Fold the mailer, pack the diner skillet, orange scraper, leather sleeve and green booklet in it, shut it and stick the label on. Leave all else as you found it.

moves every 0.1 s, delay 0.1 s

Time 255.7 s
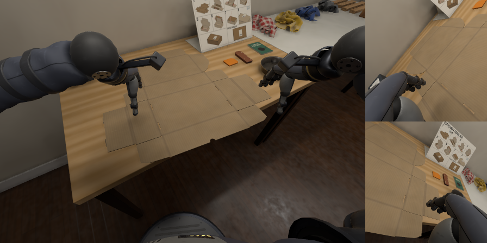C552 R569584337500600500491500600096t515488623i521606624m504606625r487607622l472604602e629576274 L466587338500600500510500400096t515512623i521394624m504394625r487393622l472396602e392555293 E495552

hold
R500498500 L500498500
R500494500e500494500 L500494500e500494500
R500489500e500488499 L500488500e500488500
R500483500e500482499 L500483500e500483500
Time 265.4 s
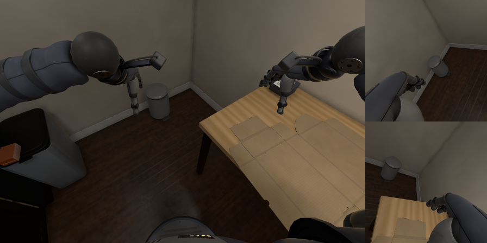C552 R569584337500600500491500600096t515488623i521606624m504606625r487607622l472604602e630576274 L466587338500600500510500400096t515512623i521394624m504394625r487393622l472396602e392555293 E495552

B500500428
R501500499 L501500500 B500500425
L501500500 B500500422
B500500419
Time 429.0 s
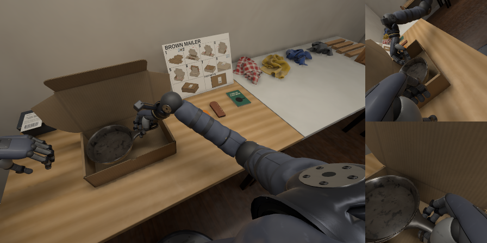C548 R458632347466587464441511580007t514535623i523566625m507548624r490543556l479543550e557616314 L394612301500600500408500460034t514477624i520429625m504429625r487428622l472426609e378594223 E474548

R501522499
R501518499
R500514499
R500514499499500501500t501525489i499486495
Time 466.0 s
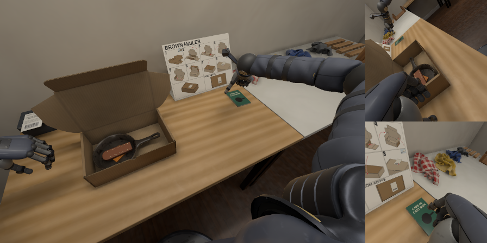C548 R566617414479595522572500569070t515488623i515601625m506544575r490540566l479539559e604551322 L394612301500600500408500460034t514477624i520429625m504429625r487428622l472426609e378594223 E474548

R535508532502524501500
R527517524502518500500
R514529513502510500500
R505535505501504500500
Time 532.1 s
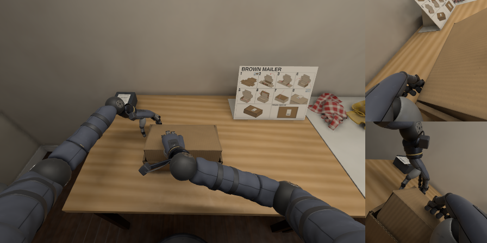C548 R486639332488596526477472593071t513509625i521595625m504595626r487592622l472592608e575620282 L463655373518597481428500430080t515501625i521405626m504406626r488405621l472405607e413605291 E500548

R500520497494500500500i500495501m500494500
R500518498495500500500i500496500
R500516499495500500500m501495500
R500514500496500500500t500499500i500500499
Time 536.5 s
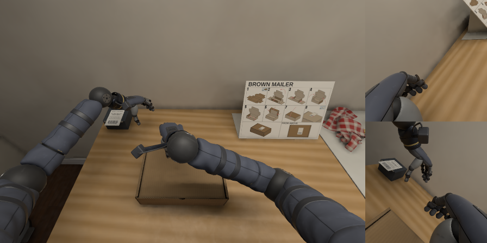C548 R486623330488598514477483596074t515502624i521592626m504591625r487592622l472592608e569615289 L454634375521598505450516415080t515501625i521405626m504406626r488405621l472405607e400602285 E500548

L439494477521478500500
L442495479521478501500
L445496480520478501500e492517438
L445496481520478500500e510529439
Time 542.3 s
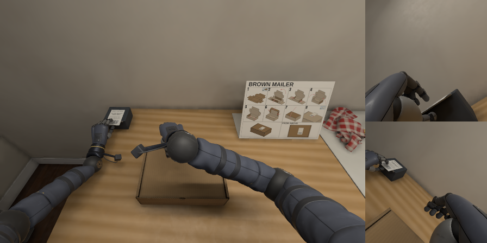C548 R486622330488598515477483596074t515502624i521592626m504591625r487592622l472592608e570615290 L410655382501543590499590457012t515472624i515434626m506456575r490460566l479461560e396615262 E500548

Lt500497500i500504500
L500499500t500495500i500505500
Li501506500
Lt500496500i501506500
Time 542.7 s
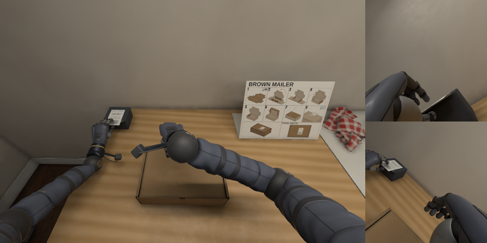C548 R486622330488598515477483596074t515502624i521592626m504591625r487592622l472592608e570615290 L410655382501544590500590456009t515470624i515437626m506456575r490460566l479461560e396615262 E500548

Lt500496500i501506500
Lt500496500i501506500
Lt500496500i501506500
Lt500496500i501506500
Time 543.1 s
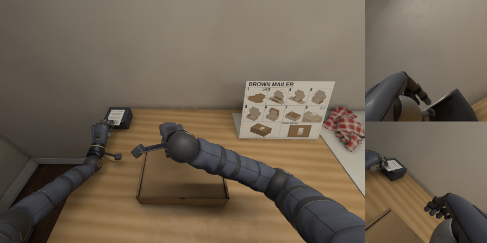C548 R486622330488598515477483596074t515502624i521592626m504591625r487592622l472592608e570615290 L410655382501544590500590456000t515465624i516444626m506456575r490460566l479461560e396615262 E500548

Lt500496500i500504499
Lt500499500
Lt501487495i502513495m500500498r500500499l500500499
Lt503473487i505525487m500500497r500500497l501500497
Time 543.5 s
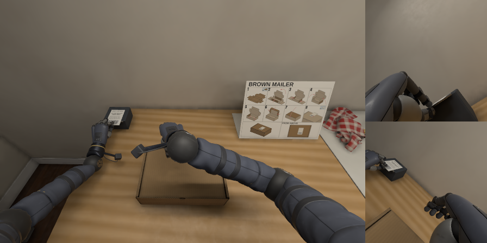C548 R486622330488598515477483596074t515502624i521592626m504591625r487592622l472592608e570615290 L410655382501543590500590457000t515463625i517449625m506456575r490460566l479461560e396615262 E500548

Lt505463480i507534479m500500497
Lm500500497r500500497l501499497
Lt504467481m500500497r500500497l501500497
Lm500500497r500500497l500500498
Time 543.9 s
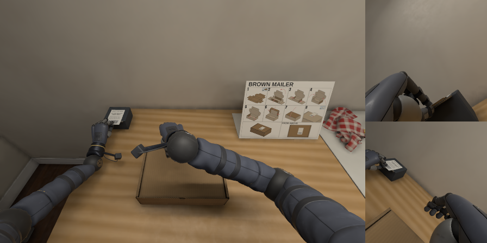C548 R486622330488598515477483596074t515502624i521592626m504591625r487592622l472592608e570615290 L410654382501543590500590457000t516460624i517450625m506456571r490460563l479461557e396615263 E500548

Lt504467482i507534478m500500497r500500497l500500498
hold
Lm500500497r500499497l500499498
hold
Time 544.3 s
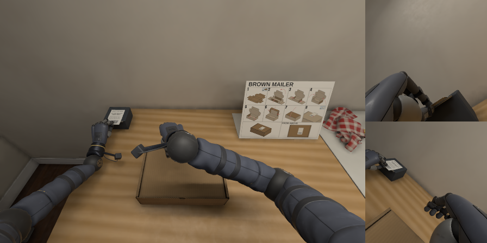C548 R486622330488598515477483596074t515502624i521592626m504591625r487592622l472592608e570615290 L410654382501543590500590457000t515460623i517450625m506456567r490460560l479460554e396615263 E500548

Lm500500497l500499498
Lr499499499
hold
Lm500499498r500499499l500499499
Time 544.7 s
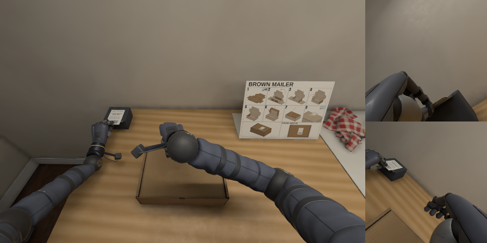C548 R486622330488598515477483596074t515502624i521592626m504591625r487592622l472592608e570615290 L410654382501543590500590457000t515460623i517450625m506456564r490459557l478459552e396615263 E500548

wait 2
Lr500499499
L500496497
L500486494
L500473490
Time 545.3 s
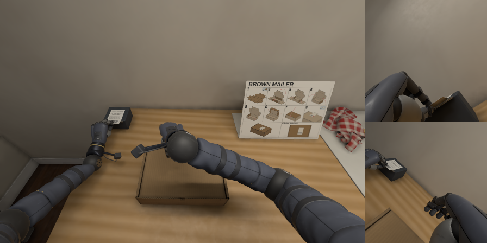C548 R486622330488598515477483596074t515502624i521592626m504591625r487592622l472592608e570615289 L410653382501543590500590457000t515459623i517451625m506455562r490458556l478458551e395615262 E500548

L500460489
L500455490
L500455491
L500455491e486489482
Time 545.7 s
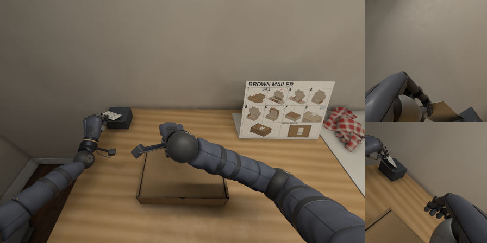C548 R486622330488598515477483596074t515502624i521592626m504591625r487592622l472592608e570615290 L410636378501544590500590456000t514458623i517451625m506455562r490458556l478458551e387610254 E500548

L500456491
L500471494t507469483r499499500
hold
hold
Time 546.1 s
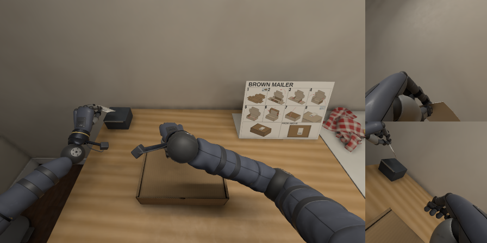C548 R486622330488598515477483596074t515502624i521592626m504591625r487592622l472592608e570615290 L410621375501544590499590456000t514458623i517451625m506455562r490457556l478458551e382606248 E500548

L500500501
hold
R502497500
R512482508498497498500
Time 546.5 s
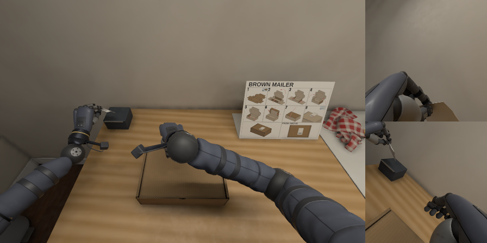C548 R486622330488598515477483596074t515502624i521592626m504591625r487592622l472592608e570615290 L410621374501544590500590456000t514458623i517451625m506455562r490457556l478458551e382606247 E500548

R524464518497493496500
R530455522496491496500
R531453522496490496500
R531453522496490495500 Lt508469483
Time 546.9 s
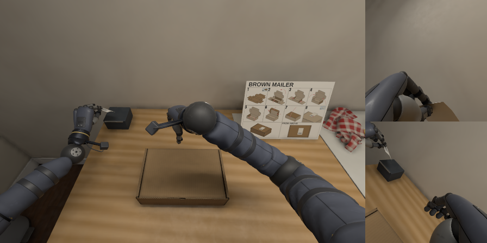C548 R497607337492599509467489594074t515502624i521592626m504591625r487592622l472592608e575608296 L410621374501544590499590456000t514458623i517451625m506455562r490457556l478458551e382606247 E500548

R531453522496491495500
R530453522495491496500e516460519
R529455521496491496500e521453517
R520471513498494497500e515467510
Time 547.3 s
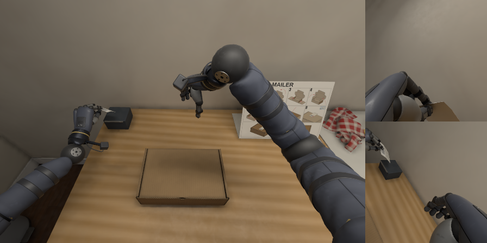C548 R510587347498600502453498588074t515502624i521592626m504591625r487592622l472592608e581592305 L410621374501544590500590456000t514458623i517451625m506455562r490457556l478458551e382606247 E500548

R508490504
R500499500
hold
hold
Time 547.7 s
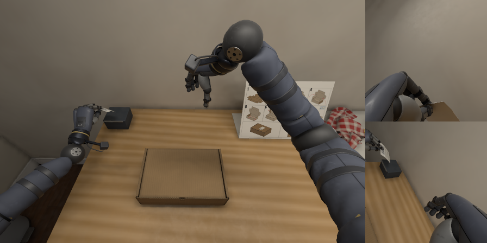C548 R514581349500600501450499586074t515502624i521592626m504591625r487592622l472592608e585584307 L410621374501544590500590456000t514458623i517451625m506455562r490457556l478458551e382606248 E500548

hold
R501501500 Lt509469483i507533479
hold
hold
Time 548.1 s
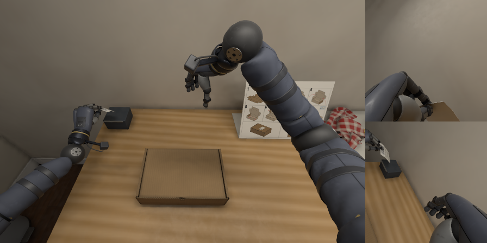C548 R514582349500600501450499586074t515502624i521592626m504591625r487592622l472592608e585584307 L410621374501544590499590456000t514458623i517451625m506455562r490457556l478458551e382606247 E500548

hold
B497500500
B486500500
B471500501
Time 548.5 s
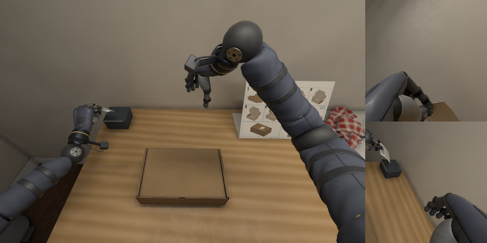C548 R514582349500600500450500586074t515502624i521592626m504591625r487592622l472592608e585584307 L410622374501544590500590456000t514458623i517451625m506455562r490457556l478458551e382606247 E500548

R500497495500500500500 B457500501
B449500501
B447500501
B451500501
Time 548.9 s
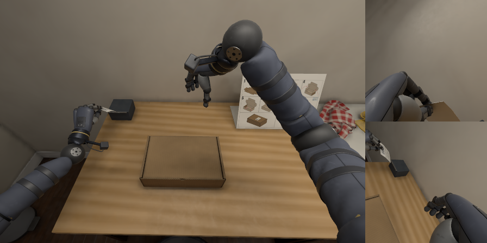C548 R514581349500600500450500586074t515502624i521592626m504591625r487592622l472592608e585584311 L410621375501543590500590457000t514458623i517451625m506455562r490457556l478458551e382606251 E500548

B461500501
B475500501
hold
hold
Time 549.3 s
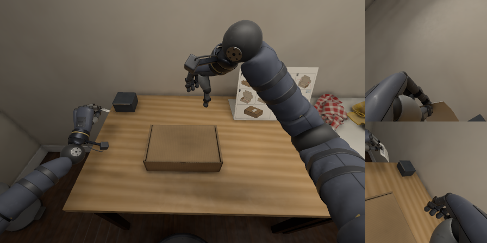C548 R514581349500600501450499587074t515502624i521592626m504591625r487592622l472592608e585584309 L410621375501543590500590457000t514458623i517451625m506455562r490457556l478458551e382606249 E500548

hold
Lt510469482
hold
hold
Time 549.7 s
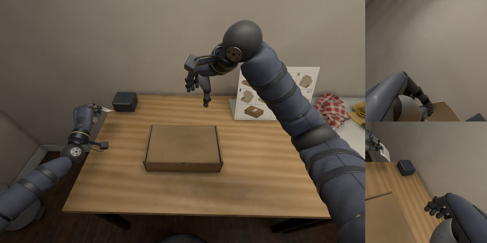C548 R514582349500600500450500587074t515502624i521592626m504591625r487592622l472592608e585584307 L410621374501544590500590456000t515458623i517451625m506455562r490457556l478458551e382606247 E500548

hold
hold
hold
hold
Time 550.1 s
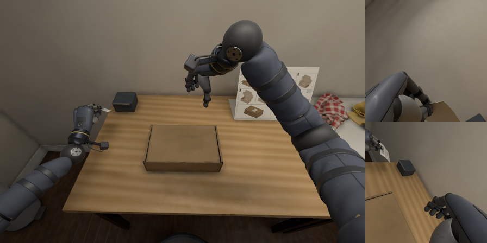C548 R514582349500600500450500587074t515502624i521592626m504591625r487592622l472592608e585584307 L410621374501544590500590456000t515458623i517451625m506455562r490457556l478458551e382606247 E500548

R521514493499509503500 L526497494
R542529487498518507500 L552495489
R553535485498521509500 L565494487e520521502
R553534486498521508500 L565493487e522520506
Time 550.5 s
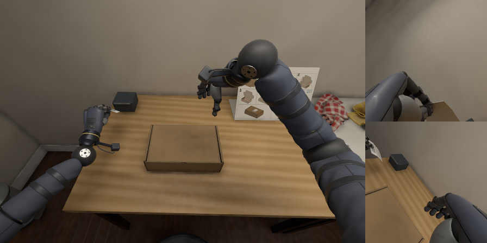C548 R528592345491600499469498595074t515502624i521592626m504591625r487592622l472592608e598593296 L428620371501544590500590456000t515458623i517451625m506455562r490457556l478458551e388613248 E500548

R550534486498520507500 L562494487e525521507
R546534486498518506500 L559495488499500499500e529522509
R546534485498514505500 L560495488496498497500e535523512
R549534485499510504500 L562496488492495495500e543524515
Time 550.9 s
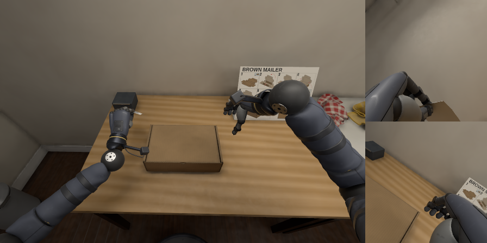C548 R546605340482598500494499600074t515502624i521592626m504591625r487592622l472592608e612600279 L451618366501545589501589455000t515458623i517451625m506455562r490457556l478458551e397620250 E500548

R550534485499505502500 L563498488488494493500e552524517
R549534486499502501500 L563500488487493491500e561522516
R547534486500501500500 L561501489487493490500e567518515
R544532487 L560501489487493490500e562508521
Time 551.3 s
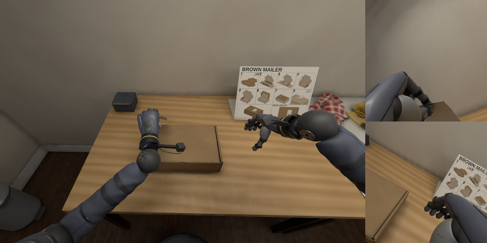C548 R567620333479598500501500600074t515502624i521592626m504591625r487592622l472592608e627597253 L479618361499560580517579441000t515458623i517451625m506455562r490457556l478458551e419630257 E500548

R527520492 L558502489487493490500e560502520
R509506497 L554503491488493491500e560500512
R500501500 L538509494491495494500t511469483e544499504
R495501502500499500500t500505500i500498500m500496500r500496500l500495501 L521513496495498497500e519498503
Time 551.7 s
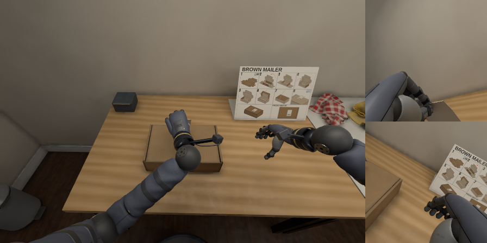C548 R577626330479598501501500600074t515502624i521592626m504591625r487592622l472592608e633588240 L503620356500573568533564431000t515458623i517451625m506455562r490457556l478458551e446632264 E500548

R476503509501490499500t500513500i500490500m500488500r500488500l500488501 L508516497e502500500
R457506517502481498500i500490500m500488500r500488500l500489500 L501518496500500499500e495502496
R448507522503477497500t500511500i500490500m500488500r500488500l500493499 L498517491501500499500
R446507522503477497500t500510500i500489500m500489500r500489500l500493499 L499515485502500500500
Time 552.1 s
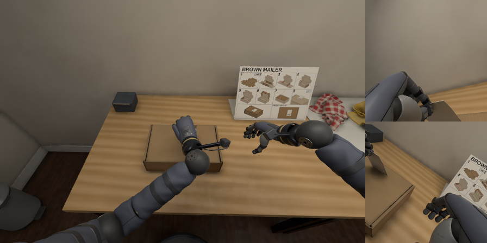C548 R565629336481598499482498598052t515514624i521582626m504579625r487580622l473579609e629596248 L507627354501575566535562430000t515459623i517450625m506455562r490457556l478458551e450632264 E500548

R447507521503477498500t500509500i500489500m500495500r500495500l500495500 L500514482504500500500t510471485i507531482
R447507520503476498500t500502500i500494500m500496500r500495500l500495500 L499514482504500500500t510473486i506529483
R447507520504476498500t500503500i500497500r500498500l500498500 L499516484504500500500t510472486
R447508521504477498500t500503499i500496499m500497499 L500518486503500500500t510471485i507530482
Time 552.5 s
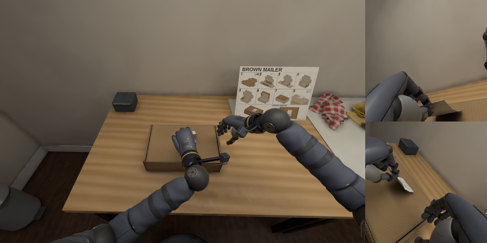C548 R541632345486599497448496585035t515521624i521572626m504571625r487572622l473573609e615606267 L506633347501571570535565433000t515459623i517451625m506455562r490457556l478458551e447635257 E500548

R448508521503477498500t500502500i500499500m500499500 L500520488503500500500
R448507521503477498500 L499520490504500500500t510470484i507531481
R448507521503477498500i500501500 L499521491504500500500i507532480
R451507519503479498500 L500520493503500500500t510469483e495500497
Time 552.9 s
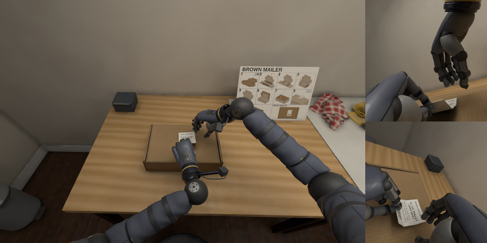C548 R518635354491600497421495561032t515523624i521570626m504570625r487571622l473573609e598608284 L506642341501567574535569437000t515459623i517451625m506455562r490457556l478458551e444636252 E500548

R470504512502487499500 L500513496t510468482i508533479
hold
R502500500 L500501500500500500500
hold
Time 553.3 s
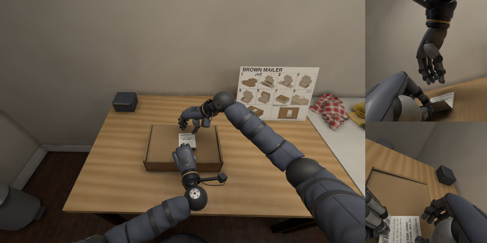C548 R508637358493600497412495548032t515523624i521570625m504570625r487571622l473573609e586606293 L507646340501566576535570438000t515459623i517451625m506455562r490457556l478458551e443636251 E500548

hold
L499501501499502500500
L499501502499504500500
L499501502500505500500
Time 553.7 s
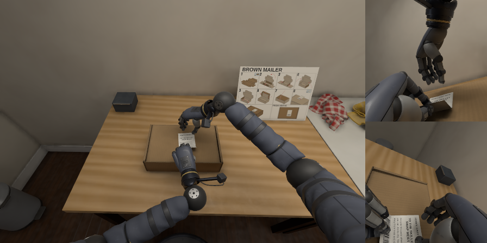C548 R508637358493600498412495548032t515523624i521570625m504570625r487571622l473573609e586606293 L507646340503566575534570437000t515459623i517451625m506455562r490457556l478458551e442636251 E500548

L499501503500505500500
hold
hold
R500515501
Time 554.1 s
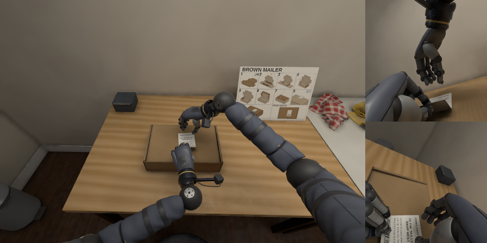C548 R508637358493600498412495548032t515523624i521570625m504570625r487571622l473573609e586607293 L507646341507566575531570436000t515459623i517451625m506455562r490457556l478458551e439636252 E500548

R500528501
R499529500
R500521500
R500512500
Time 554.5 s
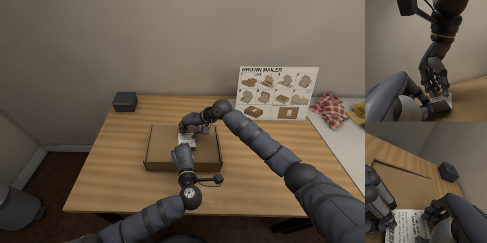C548 R508647358493600497412495548032t515523624i521570625m504570625r487571622l473573609e585609291 L507646341507566575531570436000t515459623i517451625m506455562r490457556l478458551e439636252 E500548

hold
L499501502
R499504500500500500500
L499500502
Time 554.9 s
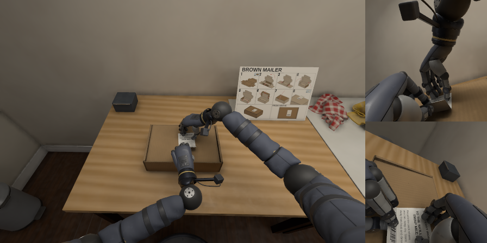C548 R508648359493600498413495548032t515523624i521570625m504570625r487571622l473573609e585610291 L507646341507566575531570436000t516459623i517451625m506455562r490457556l478458551e439636252 E500548

L499499502t508476489i506526486
Lt503491497i502509496
Lt500501500i500499500
Lt500502500i500498500
